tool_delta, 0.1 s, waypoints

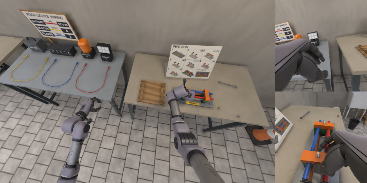R 404 775 388, 9 85 52, 94 11 -33, 27, tips 15 18 125, 23 74 126, 5 45 68, -11 40 61, -27 38 55. L -273 700 252, 41 84 34, 15 31 -94, 26, tips 15 -26 124, 22 -67 125, 5 -68 125, -11 -40 66, -27 -37 60. Base. Head 0 63. Camera 853, 0 89 45, 100 0 0

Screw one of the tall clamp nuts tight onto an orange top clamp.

R500500499500500500501t500500500i500500500m500499505r500500503l500500504 L500500500500500500501t500501500i500500500m500500500r500500499l500500500 B499500500 E498500
